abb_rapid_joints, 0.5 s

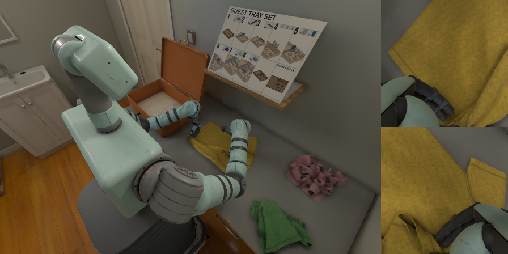R joints 41 12 -30 70 67 -116 73, 468 -98 33, -57 0 -82, 82 0 -57, 17, tips 13 24 105, 18 54 106, 4 54 105. L joints 25 13 -20 90 68 -131 76, 407 148 33, -58 0 -82, -82 -1 58, 17, tips 13 -24 105, 18 -53 105, 4 -54 105. Torso joints 327. Base. Camera -28 -403 836, 43 55 -72, 74 -67 -7
T_ROB_R: MoveAbsJ [41.1,12.3,-29.8,70.2,67.2,-116.2,73.3], vmax, fine, tool0;
T_ROB_R: g_MoveTo 17.1;
T_ROB_R: Set_thumb [12.9,24.0,104.5];
T_ROB_R: Set_index [17.6,53.7,105.5];
T_ROB_R: Set_middle [3.5,53.7,105.4];
T_ROB_L: MoveAbsJ [25.4,13.1,-20.5,90.5,67.6,-131.3,76.3], vmax, fine, tool0;
T_ROB_L: g_MoveTo 16.5;
T_ROB_L: Set_thumb [12.7,-24.2,104.7];
T_ROB_L: Set_index [17.7,-53.2,105.3];
T_ROB_L: Set_middle [3.6,-53.6,105.4];
Set_torso [326.6];
Set_base [0.0,0.0,0.0];

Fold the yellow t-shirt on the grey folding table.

T_ROB_R: MoveAbsJ [45.5,12.5,-30.8,64.5,60.3,-105.0,66.5], vmax, fine, tool0;
T_ROB_R: g_MoveTo 29.5;
T_ROB_R: Set_thumb [12.8,17.9,104.5];
T_ROB_R: Set_index [17.6,60.3,105.5];
T_ROB_R: Set_middle [3.5,60.4,105.5];
T_ROB_L: MoveAbsJ [29.5,14.3,-21.1,86.6,61.7,-121.4,70.3], vmax, fine, tool0;
T_ROB_L: g_MoveTo 30.0;
T_ROB_L: Set_thumb [12.6,-17.8,104.7];
T_ROB_L: Set_index [17.7,-60.9,105.3];
T_ROB_L: Set_middle [3.5,-60.8,105.4];
Set_base [0.1,0.1,0.0];
